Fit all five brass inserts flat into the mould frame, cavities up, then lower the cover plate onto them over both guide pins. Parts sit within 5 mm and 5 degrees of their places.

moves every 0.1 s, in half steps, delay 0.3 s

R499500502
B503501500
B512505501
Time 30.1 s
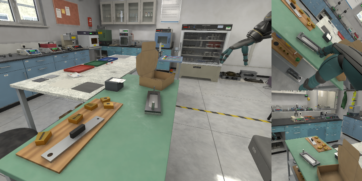C523 R620531415500600500407500537081t513490603i518589604m503590605e647491330

B524510503
B536515505
B546518506
B553521506
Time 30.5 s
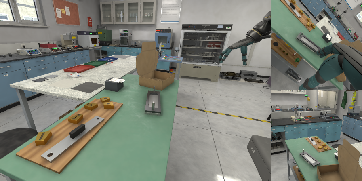C523 R617531415500600500407500537081t513490603i518589604m503590605e645491330

B559524507
B562525507
B562525508
B558524507
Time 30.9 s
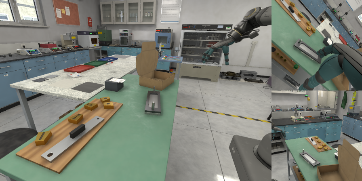C523 R594531414500600500406500535081t513490603i518589604m503590605e626491330

B553522506
B546519505
B537515505
B526510504
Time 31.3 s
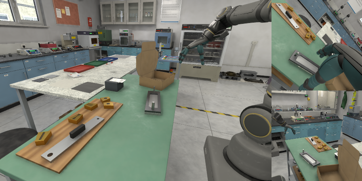C523 R565531412500600500406500533081t513490603i518589604m503590605e598491329

B514505502
hold
hold
hold
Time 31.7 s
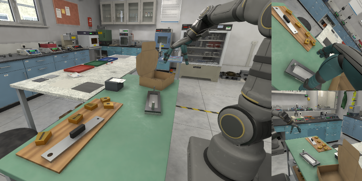C523 R548531411500600500405500532081t513490603i518589604m503590605e581491328

hold
R493502502
R476514506500498500500t500505501i500495501m500495500
R452530511501496499500
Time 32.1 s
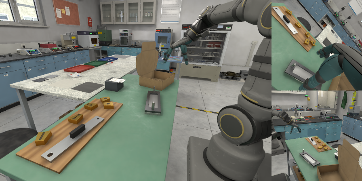C523 R548531411500600500405500532081t513490603i518589604m503590605e580491328

R423548517504490498500i500495501m500495500
R403562521506484500500t500503500i500499500m500499500
R392568522507478498500t500513502i500492501m500497500
R388572523508474500500t500502500i500498500
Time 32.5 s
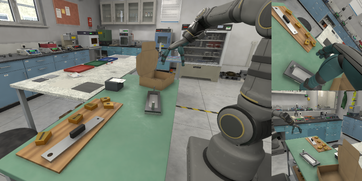C523 R544534412500600500405500531078t513494604i518584605m503585605e579491329

R387574522510472498500t500509501i500495501m500496500
R387574522508472500500t500496499i500503499m500499500
R384574522508474500500t500496499
R385574524510474501500
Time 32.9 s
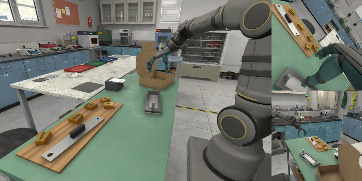C523 R527545416501600504402500519068t513501605i518579606m503582605e576491336

R385574524510474501500
R387574522510472501500
R387572522510472501500
R387572522510472504500
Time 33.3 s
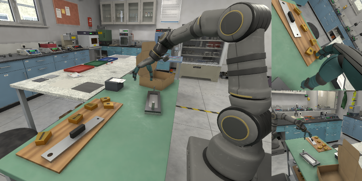C523 R509557419501600509400500504071t513498604i518582605m503581605e568494346

R388572523510474504500
R388574523510474504500
R388574523509474502500
R391572523509474502500
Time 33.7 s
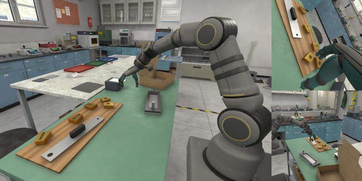C523 R491568423498599514401500488072t513497604i518582605m503581605e559501357

R401570521507480504500
R412566518506486502500
R433560515504492501500
R452552511
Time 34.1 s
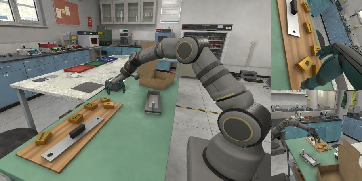C523 R473580427495598518403500474072t513497604i518582605m503581605e548513368

R473536506
hold
hold
hold
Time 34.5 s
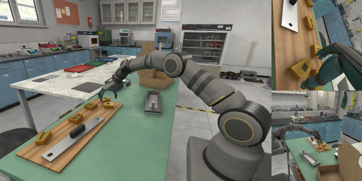C523 R462590429494598519405500469072t513497604i518582605m503581605e540526373

hold
Rm500499500
Rt500498500i499502500m500488498
Rt500495500i497505500m500466485
Rt500493499i496506499m501461470
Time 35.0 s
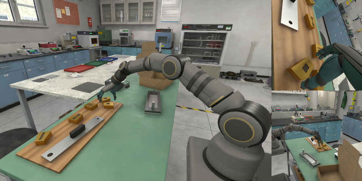C523 R461592429493598520405500469072t513497604i518582605m503581605e539529374

Ri496504499m502471461
hold
hold
hold
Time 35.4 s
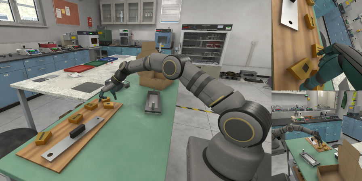C523 R461592429493598520405500469062t513492604i514588604m504544583e539529374

hold
R501514499t500509501i500495501
R505528497499500501500i500490501
R505538497i500492501
R504538498t500505501i500494501
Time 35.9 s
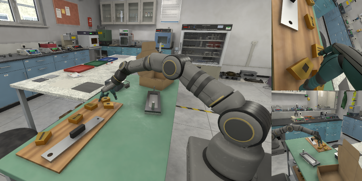C523 R461592429493598520405500469060t512490603i513589604m505537563e539529374

R501528499t500501500i500499500
hold
hold
hold
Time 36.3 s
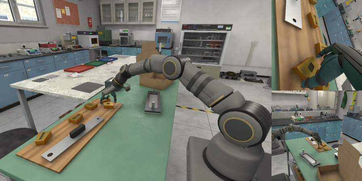C523 R462597429493598519405499469046t513499605i513579605m505537563e539529375

hold
Rt500502500i500497500
Rt500505500i500494500
hold
Rt500504500i500494500
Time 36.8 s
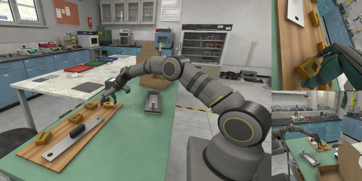C523 R462599429493598519405499469045t513500604i513579605m505537563e539530375

Rt500504500i500495500
Rt500504500i500499500
Rt500504500
Rt500503500i500495500
Rt501510500i501486499m500500497
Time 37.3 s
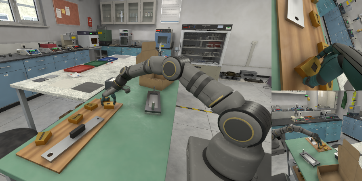C523 R462599429493598519405499469035t513507604i513572605m505537563e539530375

Rt501517498i502478497
R500498500t501520498i502478497
R500492500t501522497i502478496m500500497
R500484500
R500466500m500500497
R500448500m500500497
R500438500
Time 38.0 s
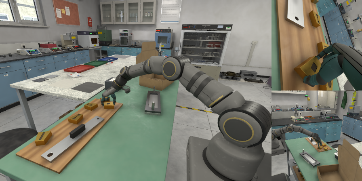C523 R462598429493598519405499469033t513507605i513569605m505537559e539530375

R500436500
R501454499m500500498
R501472499
hold
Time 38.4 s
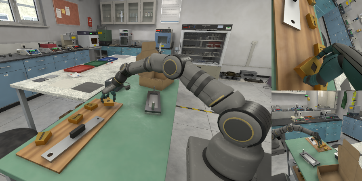C523 R462593429493598519405499469033t513507605i514569605m505537556e539528374

Rm500501499
hold
hold
R521492500500510500500
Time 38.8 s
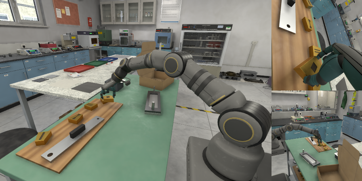C523 R462587429493598519405499469033t513507605i514569605m505537554e540526373

R540488501500520500500
R550486501501534501500
R545488500500542500500
R537492498500548500500
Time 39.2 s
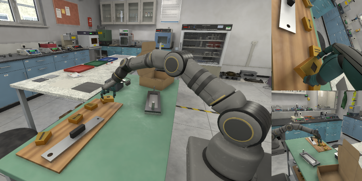C523 R463587429493598519404499471033t513508605i514569605m505538553e540525373

R531496498501550499500
R528496498501550499500
R527496500500550500500
R526494501500550500500
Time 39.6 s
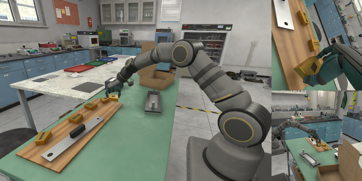C523 R470586429498598520400499494034t513508605i514569605m505538553e545516368

R526494501500550500500
R524494500500550500500
R527496500500550500500
R527496500500550500500
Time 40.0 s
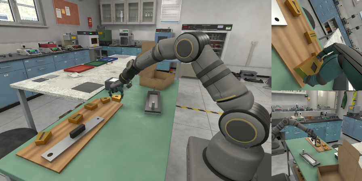C523 R474586429504598520402499522034t513507605i514569605m505538553e545510362

R527496500501550499500
R526496501501550499500
R526496501501550499500
R526496501500550500500t502522497
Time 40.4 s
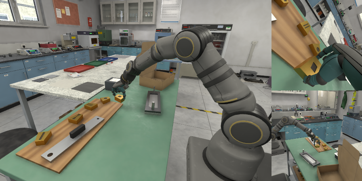C523 R479586429509598518412499548034t513507605i514569605m505538553e542507355

R526494501500550500500
R526494501501550501500
R526494501503550500500e453532447
R526494501501550499500e453538450
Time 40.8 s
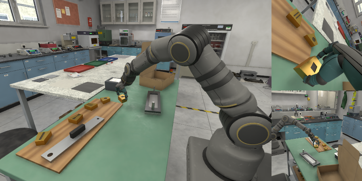C523 R483586429514598515429500570034t513507605i514569605m505538553e537508346

R526494501500550500500
R526494501500550500500
R527496503500550500500
R527496503501550499500
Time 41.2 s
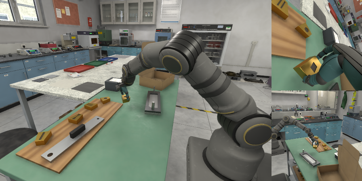C523 R488586429518598511451499587034t514507605i514569605m505538553e530512338

R527496503501550499500
R527496503501550499500
R527496503500550500500
R527496503500550500500
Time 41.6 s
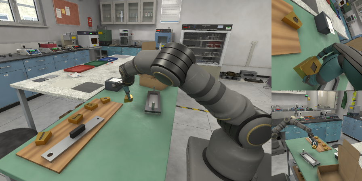C523 R492586430520598505477499597034t514507605i514569605m505538553e524519334

R528496501500550500500
R528496501500550500500
R527496503500550500500
R527498503500550500500
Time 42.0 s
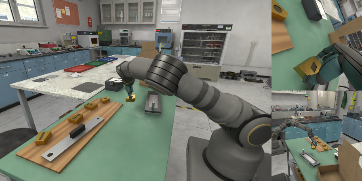C523 R496586430521598500505499600034t514507605i514569605m505538553e520525333

R527496503500550500500
R530496503500550500500
R528496501500550500500
R530496503501550499500
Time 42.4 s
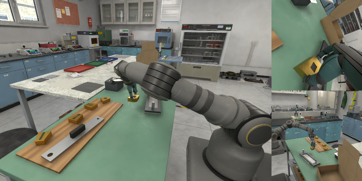C523 R501586430520598494533499594034t514507605i514569605m505538553e518530335

R528496501500550500500
R528496501500550500500
R528496501500550500500
R530496503500550500500
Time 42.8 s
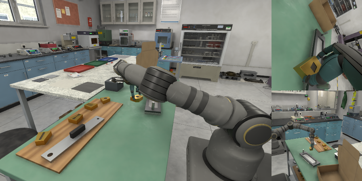C523 R505586430518598489558499582034t514507605i514569605m505538553e517534340

R530498503499550499500
R530496503500550500500t500522497
R528498501500550500500
R528496501500550500500
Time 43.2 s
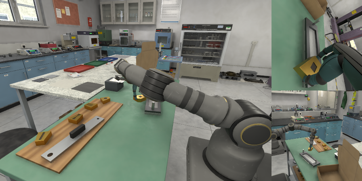C523 R509586430514598484578499562034t514507605i514569605m505538553e517537347

R528496501500550500500
R530496503500550500500
R530498503500550500500
R531498501500550500500
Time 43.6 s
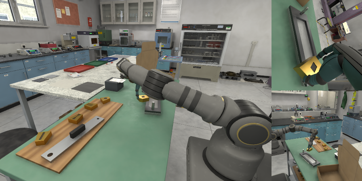C523 R514586430509598481592499538034t514507605i514569605m505538553e519539354

R533498500499550501500
R538498499499550501500e522512538
R545502500500548500500e519510530
R551512500500536500500
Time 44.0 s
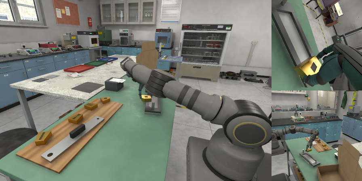C523 R518586430504598480599499511034t514507605i514569605m505538553e523541362

R550520501
R535516499
hold
hold
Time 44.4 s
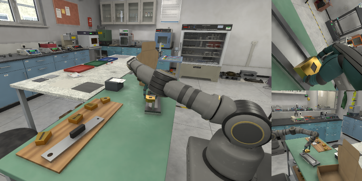C523 R525588430498598479599499486034t514507605i514569605m505538553e526543367

R503496500
hold
hold
R501500499
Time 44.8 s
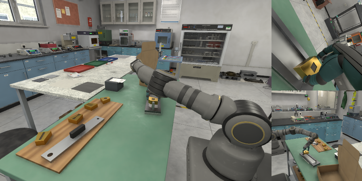C523 R529590430498598479599499484034t514507605i514569605m505538553e525542366

R503506497499498501500
R503512497
R501516499
R500516500500498500500
R500516500
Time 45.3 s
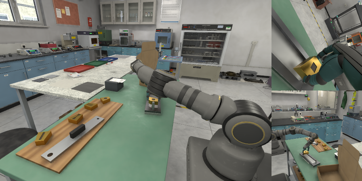C523 R529591430497598479599499485034t514507605i514569605m505538553e525542366

R501514499
R501514496
R500512494
R500512494t499522497
